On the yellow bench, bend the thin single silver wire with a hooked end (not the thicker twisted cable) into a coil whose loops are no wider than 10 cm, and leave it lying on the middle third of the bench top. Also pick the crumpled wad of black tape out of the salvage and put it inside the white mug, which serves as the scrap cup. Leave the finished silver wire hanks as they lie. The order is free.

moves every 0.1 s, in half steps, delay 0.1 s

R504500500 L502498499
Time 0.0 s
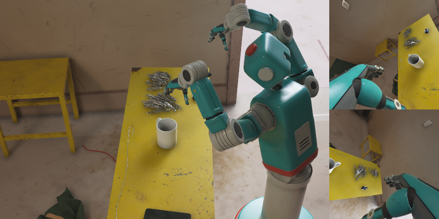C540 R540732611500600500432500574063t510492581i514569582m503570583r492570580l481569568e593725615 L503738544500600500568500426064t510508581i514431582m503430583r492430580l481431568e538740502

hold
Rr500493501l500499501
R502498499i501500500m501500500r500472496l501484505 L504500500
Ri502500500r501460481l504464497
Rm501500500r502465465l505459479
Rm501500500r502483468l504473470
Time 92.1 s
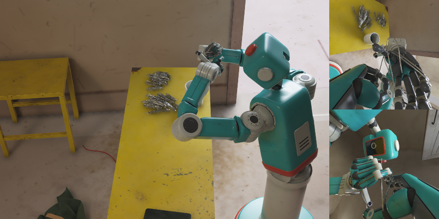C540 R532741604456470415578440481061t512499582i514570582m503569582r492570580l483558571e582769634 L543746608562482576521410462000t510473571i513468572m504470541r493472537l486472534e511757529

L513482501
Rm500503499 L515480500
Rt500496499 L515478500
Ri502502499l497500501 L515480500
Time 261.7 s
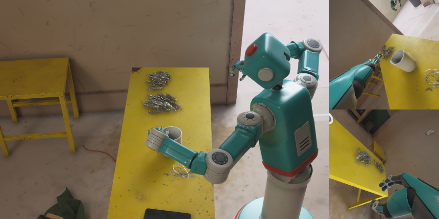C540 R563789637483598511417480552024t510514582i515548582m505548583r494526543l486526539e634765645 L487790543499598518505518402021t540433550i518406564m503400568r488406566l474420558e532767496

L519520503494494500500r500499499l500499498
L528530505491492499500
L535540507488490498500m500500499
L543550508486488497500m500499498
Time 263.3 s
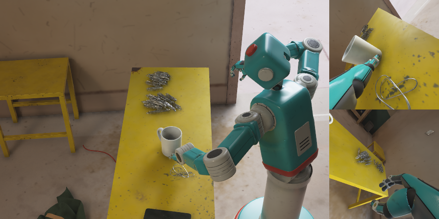C540 R564789637483598511417480552024t510514582i515548582m505548583r494526543l486526539e634765645 L507827550502600493529493405019t537431549i518405564m503399567r489404564l474420558e533764495

L490498517500504500500
L488498518500508500500m500500501
L486498519500510500500
L484498520501510502500
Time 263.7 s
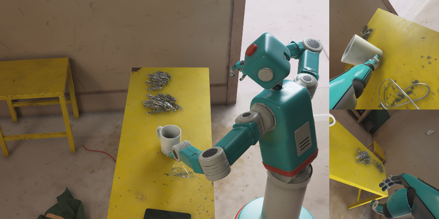C540 R564789637483598511417480552024t510514582i515548582m505548583r494526543l486526539e634765645 L504827554502600493526492404019t537431549i518405564m503400568r489404564l474420558e530766498

L484498520501510502500m500499499
L484498520500510500500m500497497
L483498522500510500500
L484498520500510500500l499499498
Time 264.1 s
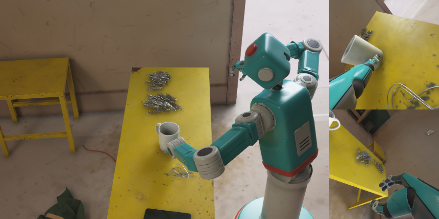C540 R564789637483598511417480552024t510514582i515548582m505548583r494526543l486526539e634765645 L501827558501600493519493402019t537431549i518405564m503400569r489404564l474420558e526768501

L490498517500508500500m500501500
L493498514500506500500m500501500
L493498509501504502500m500500499
L496500506m500497497
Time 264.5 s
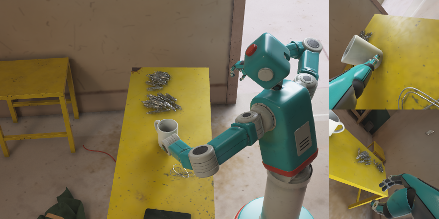C540 R564789637483598511417480552024t510514582i515548582m505548583r494526543l486526539e634765645 L498827561501600493513493401018t537431549i518405564m503401569r489404564l474420558e523770504

L499498503500502500500m500497497
hold
L502498499m500497497
hold
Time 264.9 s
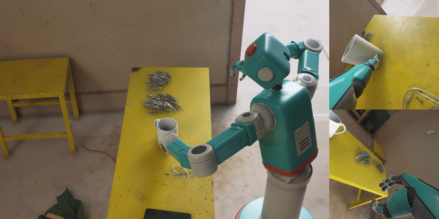C540 R563789637483598511417480552024t510514582i515548582m505548583r494526543l486526539e634765645 L497827562501600493511493401019t537431549i518405564m503400568r489404564l474420557e522770505

hold
Lm499497496l500499498
L503498497m499498497
L506496493
L508490488501498502500m500500499
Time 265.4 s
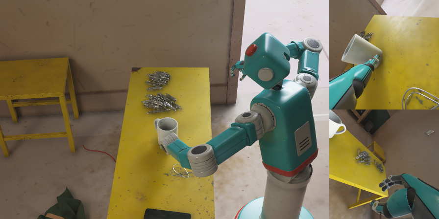C540 R563789637483598511417480552024t510514582i515548582m505548583r494526543l486526539e634765645 L497827562501600493511493401020t537431549i518405564m503397565r489404564l474420557e522770505

L512480482m500502503
L514468477500498500500
L514454470502498499500
L508440466504496500500
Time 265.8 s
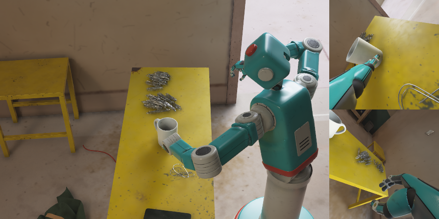C540 R564789637483598511417480552024t510514582i515548582m505548583r494526543l486526539e634765645 L499824559500600493513493401020t537431549i518405564m502397566r489404564l474420557e526768501

L500424463507494501500e541492469
L490414465510492502500e536500476
L482410468513492501500
L479414472513494501500
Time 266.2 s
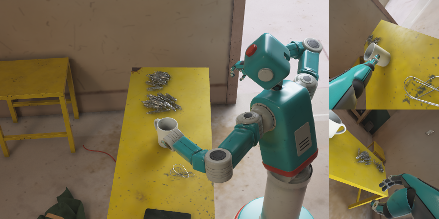C540 R564789637483598511417480552024t510514582i515548582m505548583r494526543l486526539e634765645 L499809552500600498517498401020t537431549i518405564m502398567r489404564l474420557e534766495

L483424475512494502500
L485436480508494503500
L489450483507496501500
L493466488504498500500
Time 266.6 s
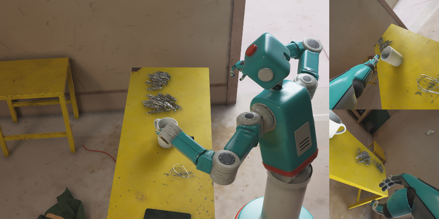C540 R564789637483598511417480552024t510514582i515548582m505548583r494526543l486526539e634765645 L495793547498600506521507402020t537431549i518405564m502398567r489404564l474420557e537765493

hold
hold
L502498499
hold
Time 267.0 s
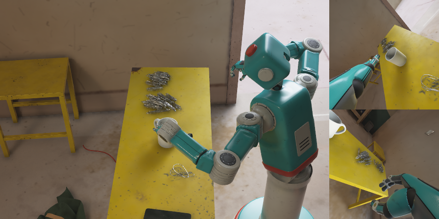C540 R563789637483598511417480552024t510514582i515548582m505548583r494526543l486526539e634765645 L493789545498600508522508403020t537431549i518405564m502398567r489404564l474420557e537765493

hold
hold
hold
hold
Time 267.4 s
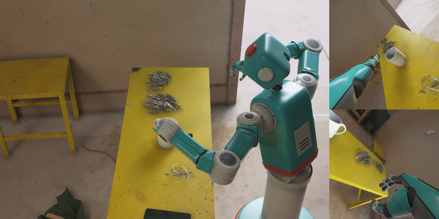C540 R563789637483598511417480552024t510514582i515548582m505548583r494526543l486526539e634765645 L493789545498600508522508403020t537431549i518405564m502398567r489404564l474420557e537765493

hold
hold
hold
hold
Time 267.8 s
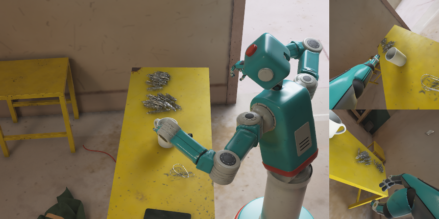C540 R564789637483598511417480552024t510514582i515548582m505548583r494526543l486526539e634765645 L493789545498600508522508403020t537431549i518405564m502398567r489404564l474420557e537765493

done
